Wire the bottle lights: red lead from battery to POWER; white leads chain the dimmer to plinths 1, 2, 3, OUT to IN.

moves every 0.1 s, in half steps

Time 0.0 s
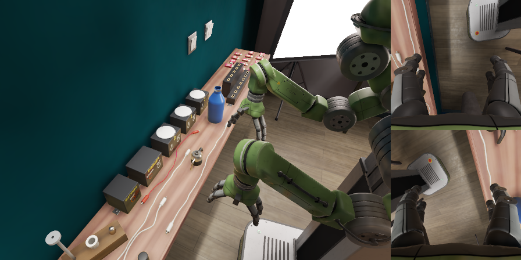C543 R555652417492599488431503572126t518426647i518574647m482574647r482426647e628617401 L531652334497599510589507455126t518574647i518426647m482426647r482574647e601620306

Lt500499500i500501500m500501500r500499500
R500496500500496500500t500506500i500494500m500494500r500506500 L500496500500504500500t500494500i500506500m500506500r500494500
R498490501501490502500t500512500i500489500m500489500r500511500 L497490503500508500500t500488500i500512500m500512500r500488500
R490486503503484503500t500511500i500489500m500489500r500511500 L490488507501512502500t500489500i500512500m500512500r500488500
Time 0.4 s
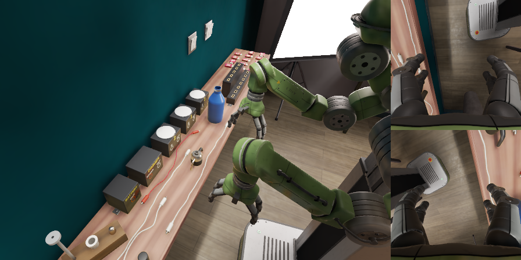C543 R554651417492599488427502569115t518435647i518565647m482565647r482435647e627616401 L530651334497599510587507451114t518565647i518435647m482435647r482565647e600619307

R483484505503478503500t500505501i500497501m500497501r500503501e479498506 L481490514499516502500t500491500i500511500m500511500r500489500
R477482507503472503500t500510502i500482503m500482503r500518503e473502508 L470490519499520502500t500494500i500511500m500511500r500489500
R473482508504468505500t500499499i500497499m500497499r500503499e471498509 L462490526499524502500t500495500i500511500m500511500r500489500e457498515
R471484509506466506500t500499498i500500498m500500498r500500498e471498509 L460494533499528502500t500495500i500511500m500511500r500489500
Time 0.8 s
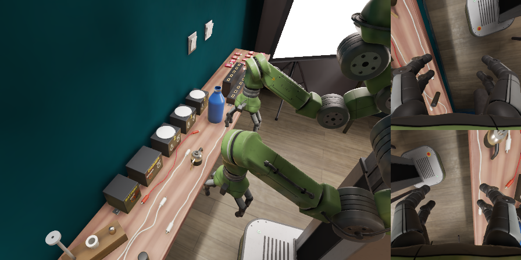C543 R549647418491599489414498551098t518441648i518555648m482555648r482445648e622616403 L523649339497600509578508437093t518557647i518448647m482448647r482552647e593618309

R470486511506464506500t500497499i500503499m500503499r500497499e467502510 L462498539499530502500t500493500i500510500m500510500r500490500
R472486513508462506500t500514501i500482500m500482500r500518500 L465502542499532504500t500492500i500504500m500504500r500496500
R477488513511462507500t500502500i500501499m500501499r500499499 L467504543499532504500t500491500i500504500m500504500r500496500
R479488513512462511500i500505499m500505499r500495499e485508505 L472506544499532504500t500502500e478500511
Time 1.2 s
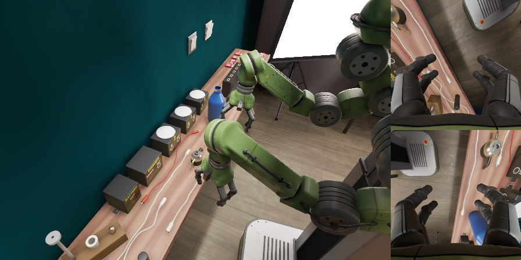C543 R542645421489599493404491525090t518445647i518551648m482551648r482449648e616615405 L515650348498600508560508421077t518547647i518455647m482455647r482545647e583617313

R481490514514462510500t500493499e487512504 L475508543499534504500t500495500i500515499m500515499r500485499e467502521
R486490515516464510500 L480508544499534502500t500500499i500501500m500501500r500499500
R488490514517464509500 L486506544499532502500t500498500i500499500m500499500r500501500
R492492515520464511500 L491506540499532502500t500498500i500493500m500493500r500507500
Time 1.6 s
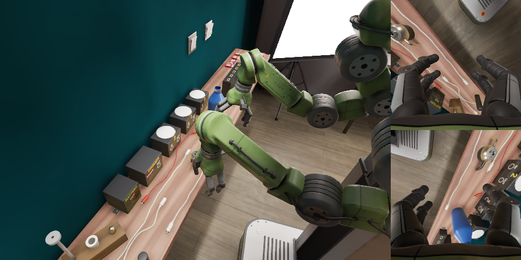C543 R539643425483598501402483495103t518440647i518560647m482560647r482440647e615617405 L511652358498600507539507408073t518547647i518459647m482459647r482541647e576617318

R496492516520464511500 L497508539499534502500t500497500
R500490515522464510500 L500506535499534502500i500498500m500498500r500502500
R505490515526464509500 L504504534497532503500
R507492517528464508500 L505504532497532503500
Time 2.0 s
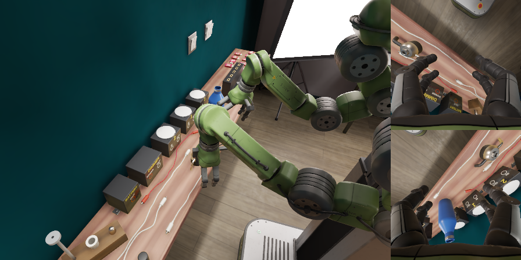C543 R538641429474596513409479465104t518440647i518560647m482560647r482440647e618620404 L511654366498600505514505401072t518544647i518456647m482456647r482544647e573616322

R507492517528466508500 L506504527498530501500
R509494516528466508500 L505502524498528501500
R509494516530468508500 L506502519496528501500
R511496515531472507500 L505500515496524499500
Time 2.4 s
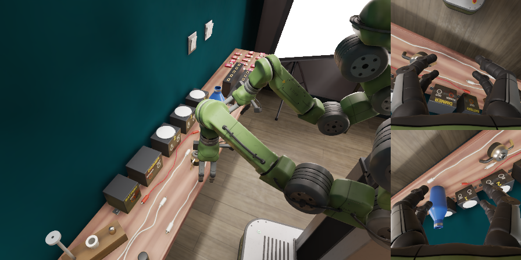C543 R539640433463590525422485440104t518440647i518560647m482560647r482440647e625623402 L512655371499600503493502400072t518544647i518456647m482456647r482544647e572615325

R510498514532476509500 L505500511498520499500
R508500512530480508500 L504498507498518501500
R507500510527484506500 L504498505498516501500
R506500506525488505500 L501500504498514499500
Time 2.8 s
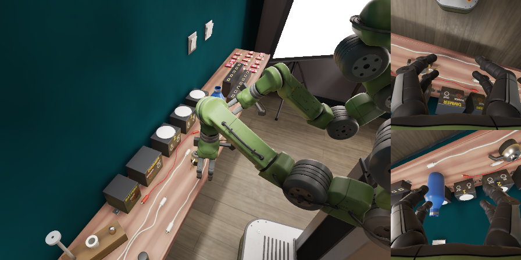C543 R541640436454581537432495427104t518440647i518560647m482560647r482440647e634627401 L512655373500600501480501402072t518544647i518456647m482456647r482544647e571613326

R503500503520490504500 L501500502498512499500
R502500501514492504500 L502498501500508500500
hold
hold
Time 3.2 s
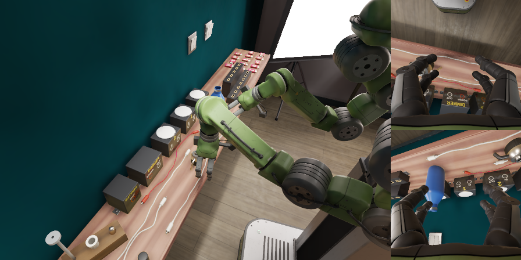C543 R541640437451576542435500424104t518440647i518560647m482560647r482440647e638629401 L512655373500600500475500403072t518544647i518456647m482456647r482544647e570613327

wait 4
R504500499 L503498497
hold
hold
hold
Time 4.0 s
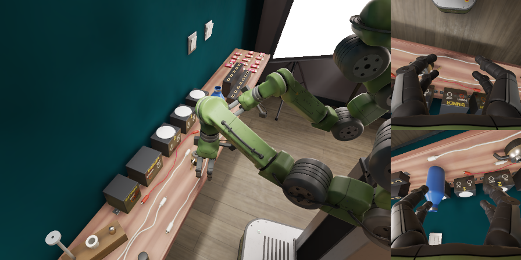C543 R541640437451577542435500424104t518440647i518560647m482560647r482440647e639629401 L512655373500600500475500403072t518544647i518456647m482456647r482544647e571613326

B505498494
B516492480
B528485465
B536481456
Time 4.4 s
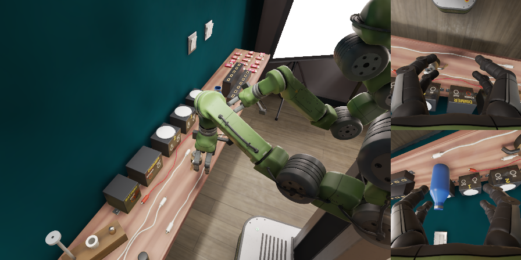C543 R542639445453576545431500428104t518440647i518560647m482560647r482440647e636629405 L510654382500600501470501405072t518544647i518456647m482456647r482544647e564613334

B535482457
B526487468
B512494485
R516488482
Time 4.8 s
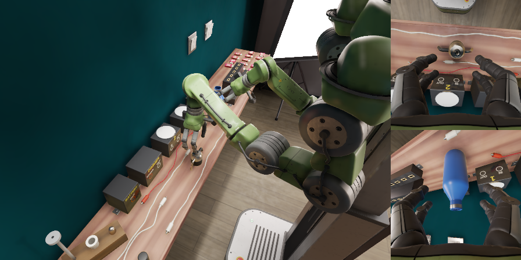C543 R540641466458577548424500434104t518440647i518560647m482560647r482440647e633628413 L502656407501600499461499408072t518544647i518456647m482456647r482544647e554613349

hold
hold
hold
hold
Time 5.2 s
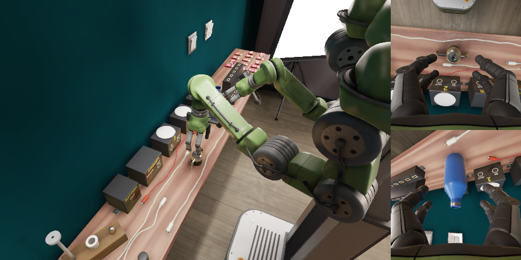C543 R543639461457576549425500434104t518440647i518560647m482560647r482440647e633628412 L505654402500600501461501408072t518544647i518456647m482456647r482544647e555613349

hold
hold
hold
hold
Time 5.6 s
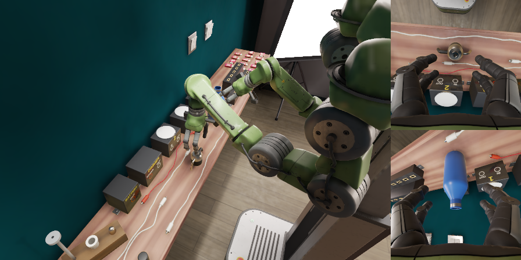C543 R541640463458577548425500434104t518440647i518560647m482560647r482440647e633628412 L503655404500600500461500408072t518544647i518456647m482456647r482544647e554613349

R498508501e489512501 L505510496e500498500
R487524515 L502528499
R478538528 L501544502
R474548534500502500500t500504500i500498500m500498500r500502500 L501552502500502500500t500497500i500503500m500503500r500497500
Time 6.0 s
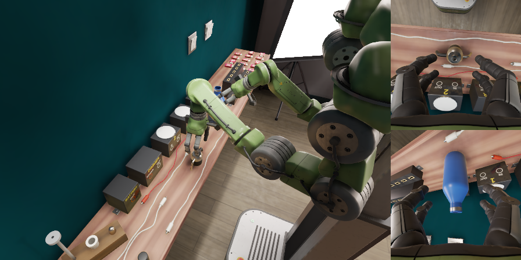C543 R539644466458577548425500434104t518440647i518560647m482560647r482440647e630631412 L504660403500600500461500408072t518544647i518456647m482456647r482544647e555615348

R474552534t500506500i500496500m500496500r500504500 L503556501t500495500i500505500m500505500r500495500
R477550531i500496500m500496500r500504500 L504556498501502502500t500495500
R480544527i500495500m500495500r500505500 L505548497t500495500i500505500m500505500r500495500
R482536522i500495500m500495500r500505500 L505540497t500495500i500505500m500505500r500495500
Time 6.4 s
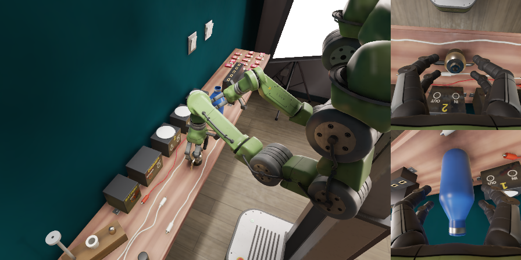C543 R534656473458577549424500435094t518446647i518556647m482556647r482444647e626635413 L505672404500600500459500409062t518539647i518460647m482460647r482540647e556621347

R486528518t500501500 L502532499t500497500
R490520511t500502500 L499524498t500488498i500518497m500518497r500482497
R496510506t500501500i500495500m500495500r500505500 L501512497t500497499i500504499m500504499r500496499
Rt500508500i500486500m500486500r500514500 Lt500501500i500499500m500499500r500501500
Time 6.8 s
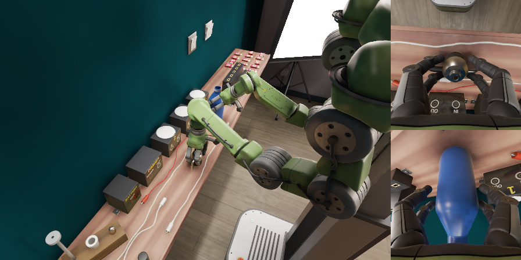C543 R531660476458577549424500435088t518447647i518552647m482552647r482448647e623637414 L505677404500600500459500409041t518530645i518472645m482472645r482528645e557624347

Rt500501500i500498500m500498500r500502500 L502500499m500493501
Rt500501500i500499500m500500499r500501500 Lt500498501i500502501m500502501r500498501
Rt500502500i500501500m500502500r500500499
Ri500500499r500500499 Lt500495500
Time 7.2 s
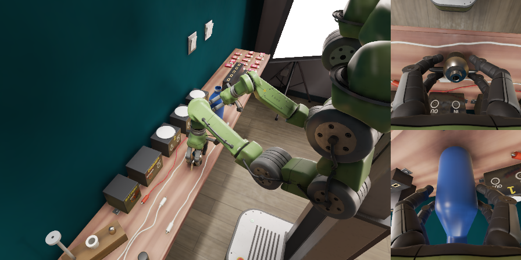C543 R531660476458577549424500435081t518450647i518547647m482548646r482453647e623637414 L505678404500600500459500409046t518531647i518470647m482469647r482530647e557624347

Rt500505500i500500499r500499500 Lt500495500i500505500m500505500r500495500
Rt500505500i500501500 Lt500495500i500505500m500505500r500495500
Lt500495500i500505500m500505500r500495500
Rt500503500 Lt500495500i500505500m500501500r500499500
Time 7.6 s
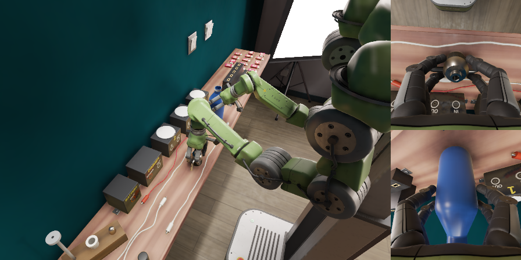C543 R531660476458577549424500435075t518456647i518547646m482548647r482452647e623637414 L505678404500600500459500409034t518525646i518475647m482473647r482527647e557624347

Rt500504500 Lt500495500i500505500r500501500
Rt500504500 Lt500499500i500501500m500502500r500498500
Rt500502500i500495500m500496500r500505500 Lt500491497i500514495m500517495r500483495
R499500498t500511499i500481499m500481499r500519499 Lt500484494i500524491m500526491r500473491
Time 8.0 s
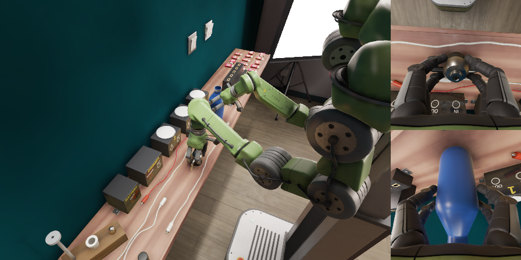C543 R531660476458577549424500435072t518458647i518547647m482548647r482453647e623637414 L505678404500600500459500409030t518523647i518477647m482474647r482526647e557624347

Rt500522496i500465494m500465494r500535494 Lt500482493i500527489m500529489r500471489
Rt500531492i500458489m500456489r500542489 Lt500482493i500527489m500529488r500470488
Rm500458489
hold
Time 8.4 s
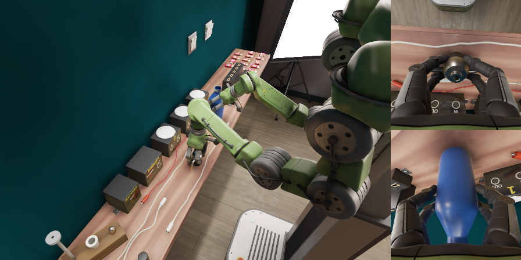C543 R531660476458577549424500435066t519460646i518543647m482544647r482458647e623637414 L505678404500600500459500409026t519521646i518480646m482476646r482525647e557624347

hold
R504492503 L501482497
R506484508 L501464497
R506480522 L502446499
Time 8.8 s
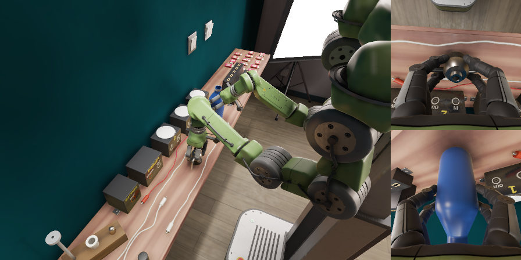C543 R531660477458577548424500435066t519460646i518543647m482544647r482458647e623637414 L504674404500600500459500409022t520519645i518481646m482476646r482525647e556623347

R509482533 L502432499t499484493i500526488m500531486r500467485
R513484545 L498418501t498483491i500528485m500534484r500463483
R513488551 L492410506t498483491i500527484m500538481r500458480
R514492553 L475420516i500527484m500540480r500455478
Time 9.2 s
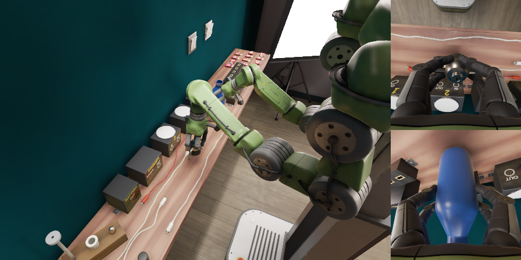C543 R533657487458577548424500435066t519460646i518543647m482544647r482458647e619636415 L504658404499600501459500409006t520511642i518489643m482475646r482529647e555614349

R515496550 L456438530
R512496548 L437466541i500526485
R510498544 L428488545
R510500540 L430498544
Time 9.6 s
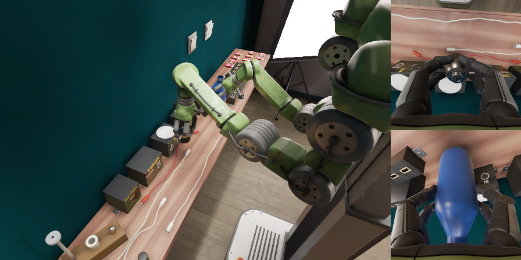C543 R536658498458577548424500435066t519460646i518543647m482544647r482458647e615637418 L491649413500600500459500409005t520510642i518489643m482476646r482529647e543607360

R511500532 L437502541
R512502525 L446504535
R510502522503502501500 L452504529
R506506513 L459508526
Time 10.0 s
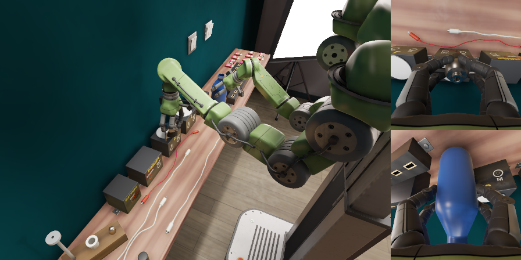C543 R537659505458576549424500435066t519460646i518543647m482544647r482458647e613637421 L478650421501600499459500409005t520510642i518489643m482476646r482529647e533603369

R503510505 L466514521
R503506501 L479520512
L489522505
L497514499
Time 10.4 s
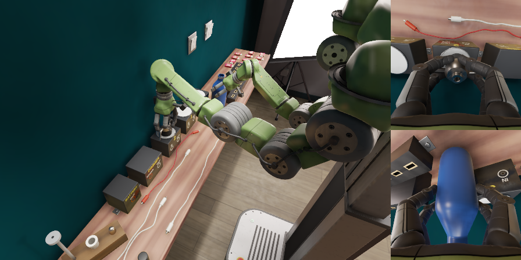C543 R538660506458576550424500435066t519460646i518543647m482544647r482458647e613637421 L473653425500600500459500409005t520510642i518489643m482476646r482529647e528602372

L503512496
hold
hold
R499498498 L499500498500500500500
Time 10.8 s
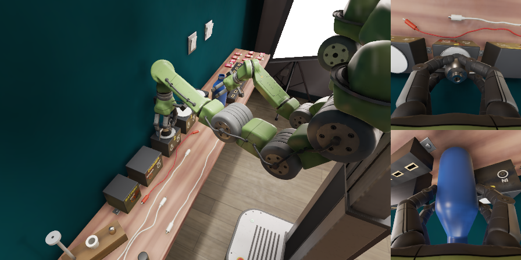C543 R538660506458576550424500435066t519460646i518543647m482544647r482458647e613637421 L473653425499600501459500409005t520510642i518489643m482476646r482529647e528603372

hold
hold
hold
hold
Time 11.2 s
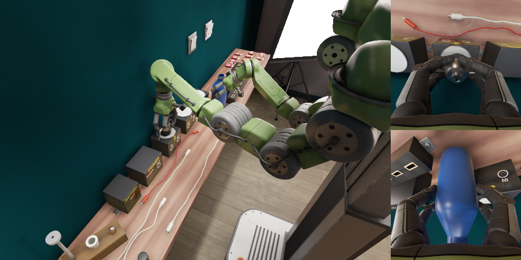C543 R538660506458576549424500435066t519460646i518543647m482544647r482458647e613637421 L472653425499600501459500409005t520510642i518489643m482476646r482529647e528603372

R503496496 L503498496
hold
L501498497
hold
hold
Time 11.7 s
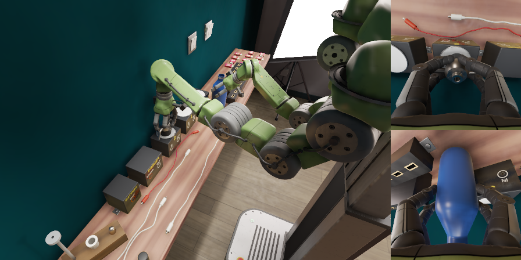C543 R538660506458576549424500435066t519460646i518543647m482544647r482458647e613637421 L472653425499600501459500409005t520510642i518489643m482476646r482529647e528603372

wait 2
R503496496
R501498497t499526494i501463491m501462491r501536491 Lt499487493i500525485
R501498497t500512498i500482498m500482498r500517498 Lt499491496i500520489m500534485r500461483
Rt500499500i500500501m500500501r500500501 Lt499505502i500502499m500516495r500479494
Ri500501500m500501500r500499500 Lt499518504i500484503m500497500r500498499
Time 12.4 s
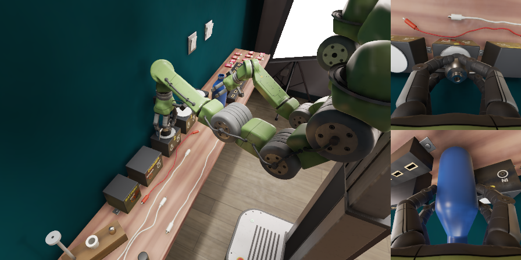C543 R538660506458576550424500435069t519459646i518544647m482546647r482457647e613637421 L472653425499600501459500409007t520512643i518489643m482475646r482530647e528603372

Rt500499500i500501500m500501500r500499500 Lt499521504i500478503m500492500r500502499
Rt500499500i500502500m500501500r500499500 Lt499522503i500476503m500492500r500503499
Rt500497500i500503500m500503500r500497500 Lt499510501i500481502m500494500
Rt500488500i500510500m500510500r500491500 Lt499502500i500494501m500498500r500502500
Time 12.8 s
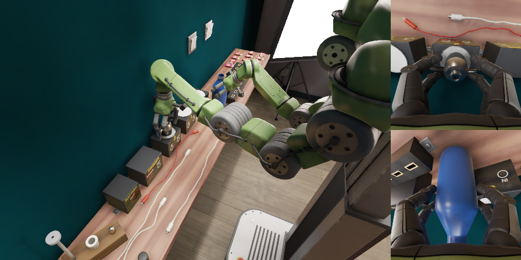C543 R538660506458576550424500435075t519456646i518547647m482548647r482454647e613637421 L472653425499600501459500409054t519534646i518465646m482467646r482532646e528603372

Ri500508499m500510499r500490499 Li500501500
Rt500493500i500505499m500505499r500494499 Lt500498500i500504500m500501500
Ri500501500m500499500
Rm500497500
hold
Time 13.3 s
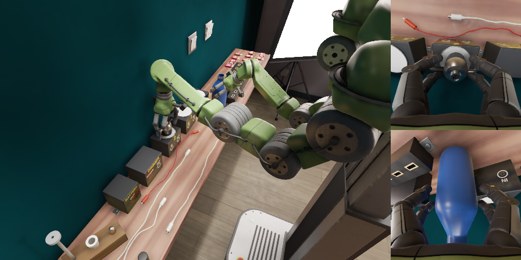C543 R538660506458576550424500435090t519447647i518553647m482554647r482447646e613637421 L472653425499600501459500409049t519532646i518468646m482467646r482532646e528603372

hold
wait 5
R504492494t499499500i500501500m500501500r500499500 L503484496499500498500t500504500i500496500m500497500r500504500
R507484488 L505466496
R512474483 L508438494m500497500
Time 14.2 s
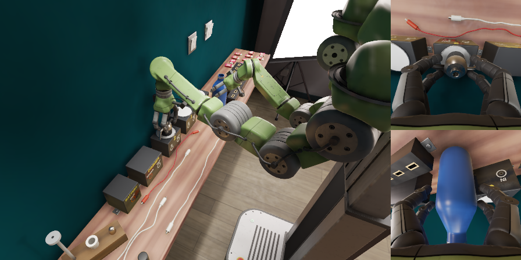C543 R538659505458576550424500436091t518447647i518554647m482554647r482446646e614637420 L473650425500600500459500409053t519535646i518466646m482466646r482535646e528601372

R517468479498500501500 L514420487501502502500
R522460476498504501500 L524436462502514513500
R525456473496506502500 L533472434502528523500t500499500i500502500m500501500r500498500
R525450468495510503500 L530496415501538530500t500493500i500507500m500507500r500493500
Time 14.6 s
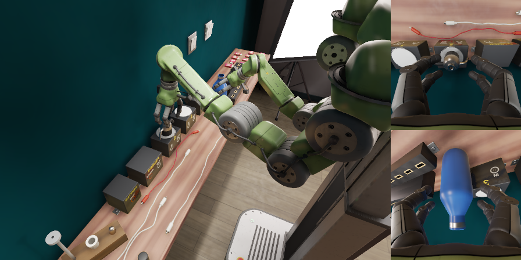C543 R543651500459577549422498437092t518446647i518554647m482554647r482446646e616636418 L477638418490600502450497413056t519536646i518464646m482465646r482536646e536600365

R527448469493516503500t500502500i500499500m500499500r500502500 L520508411498542534500t500488500i500512500m500512500r500488500
R525456473492522506500t500508500i500494500m500493500r500508500 L510518409494544534500t500488500i500512500m500512500r500488500
R518466478490522507500t500512500i500489500m500488500r500513500 L505524407490546531500t500498500i500502500m500502500r500498500
R514474482490522507500i500489500m500488500r500513500 L501526404486550527500t500491497i500514496m500514496r500486496
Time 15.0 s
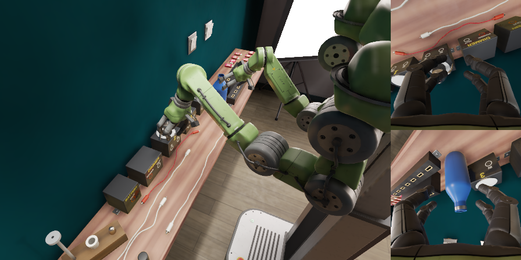C543 R548642494462578550414491449080t518453647i518549647m482548647r482452646e617633416 L479641399468594507428480434033t519524646i518475647m482476646r482525646e552613348

R515478486490522507500t500506500i500489500m500488500r500512500 L497526404483550519500t500497500i500503500m500503500r500497500
R514482487492522506500t500503500i500488500m500488500r500512500e494502505 L494530403478550510500t500494499i500510498m500509498r500491498
R512486488492522506500t500504500i500488500m500488500r500512500 L490532405477552502500t500503502i500497502m500497502r500503502
R509490491492520506500t500507500i500488500m500488500r500512500 L486534409477552493500t500499500i500503500m500503500r500497500
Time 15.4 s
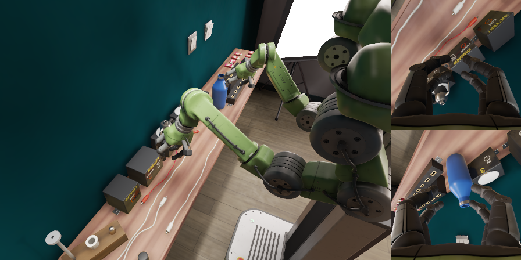C543 R551638492467579551408484465059t518460647i518535647m482534647r482467646e617633417 L477647378462592508411466470022t519520645i518482645m482482645r482518645e562618336

R508490494494516505500t500512500i500488500m500488500r500512500 L483534413478550486500t500489497i500515495m500515495r500485495
R506492495495514504500t500512500i500488500m500493500r500505500 L483538417480548481500t500499500i500501500m500500501r500500501
R506494495497512504500t500512500i500494500m500495500r500505500 L481540423480548476500i500495502m500495502r500505502
R507496497496510502500t500502499i500497499m500497499 L479548428484546475500
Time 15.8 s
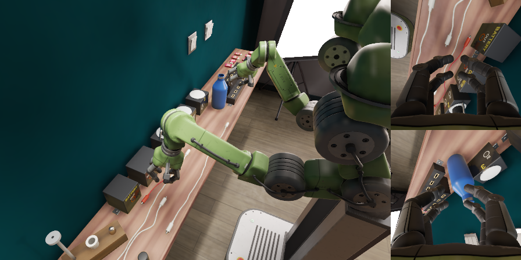C543 R552636491469580551405479476033t518473647i518522647m482524647r482476646e617632417 L474656360478597505403478509016t519518645i518486645m482485646r482515646e558615333

R505496497496508502500t500509497i500485495m500483495r500516495 L481552436485542474500t500503501
Rt500503500i500498500m500498500r500502500 L486556447489536477500
Rt500506499i500492498m500493498r500508498 L487558459493528481500i500499500
Rt500497501i500506502m500506502r500494502 L494554474496518486500
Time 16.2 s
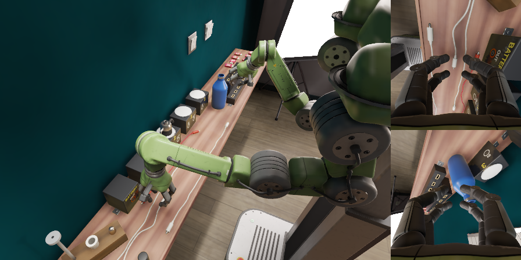C543 R552636490471581551405478480021t518479646i518516645m482516645r482484645e617632417 L470668348497600501407497536024t519520646i518480647m482480647r482520647e547613333

Rt500500501 L498542486497510495500
L499524494499504498500
L502508499
R502500499
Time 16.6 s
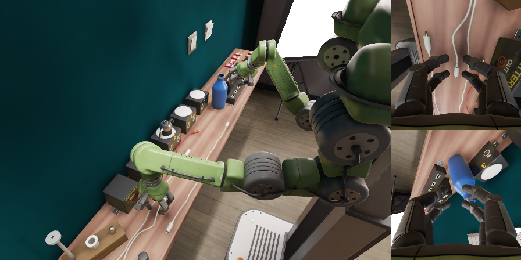C543 R553636490471581551405478480025t518479646i518520646m482520646r482480646e617632417 L470674346501600501409501541025t519520646i518480647m482480647r482520647e545614333

hold
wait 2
L502498499
R503500501
hold
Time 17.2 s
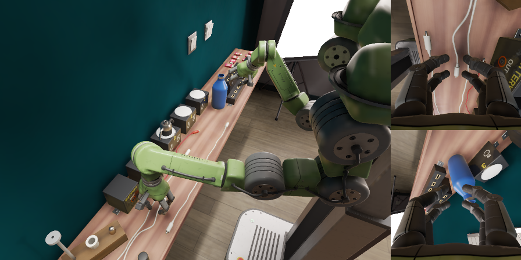C543 R552636490471581551405478480025t518479647i518520646m482520646r482480646e617632417 L470674347501600500409500541025t519520646i518480647m482480647r482520647e545614333

hold
L503504507498504501500
L505512515499506503500
Re500498500 L504524518501506502500e503526505
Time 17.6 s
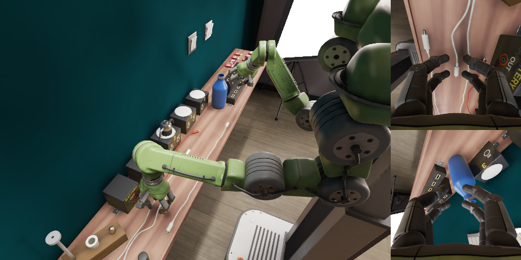C543 R552636490471581551405478480025t518479647i518520646m482520646r482480646e617632417 L470676348500600500410500543025t519520646i518480647m482480647r482520647e546615334

L505532515500504500500t500498500i500502500m500502500r500498500
L503534507t500497499i500506498m500506498r500494498
L501530502t500499500i500503500m500503500r500497500
L503524501i500502500m500502500r500498500
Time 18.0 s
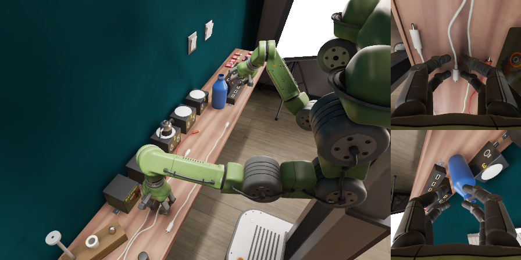C543 R552636490471581551405478480025t518479647i518520646m482520646r482480646e617632417 L470683350500600500410501544019t519518646i518483646m482484646r482517646e546620334

L502516499501502502500t500491497i500512495m500512495r500488495
L504516498t500481492i500527487m500527487r500474487
Lt500474487i500536479m500536479r500465479
Li500527484r500467481
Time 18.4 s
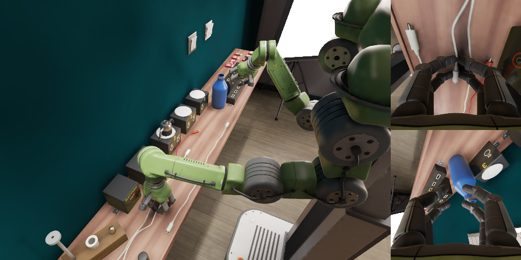C543 R553636491471581551405478480025t518479647i518520646m482520646r482480646e617632417 L470684350499600500411499545000t519509643i518495642m482489643r482512643e546621334

hold
Lt500482490
hold
hold
L511490499m500533481r500467481
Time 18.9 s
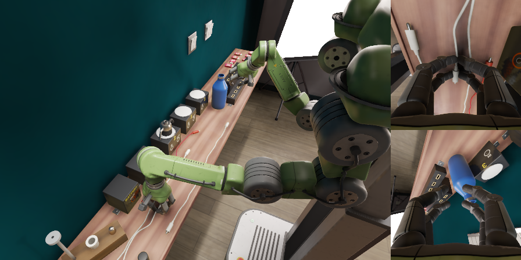C543 R553636491471581551405478480025t518479647i518520646m482520646r482480646e617632417 L470684350499600501411499545000t519509643i518495642m482489643r482512643e546621334

L521470503i500526483
L540446514498502501500t500481490
L561436526500504500500r500466480
L584444542500504500500m500533480
